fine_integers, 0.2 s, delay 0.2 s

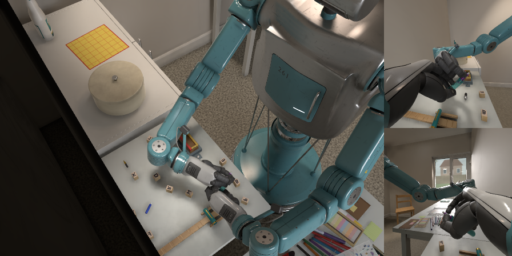R 489 65 142, -66 53 -53, 27 83 49, 0, tips 19 37 106, 19 54 108, 6 45 63. L 532 71 121, -47 -50 -73, -41 86 -32, 8, tips 16 -36 124, 25 -59 125, 7 -59 125. Base. Camera 833 294 1020, -36 -41 -84, -73 68 -2
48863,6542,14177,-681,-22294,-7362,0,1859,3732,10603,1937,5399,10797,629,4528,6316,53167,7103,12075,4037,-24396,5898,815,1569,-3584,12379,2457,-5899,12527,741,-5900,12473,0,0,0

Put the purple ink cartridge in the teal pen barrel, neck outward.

49118,6515,13990,-710,-22299,-7350,0,1758,4606,10194,2079,4315,10088,628,4533,6232,53085,7069,12167,3994,-24383,5913,0,2052,-6377,11080,2118,-4410,11943,565,-4517,11773,1,3,0
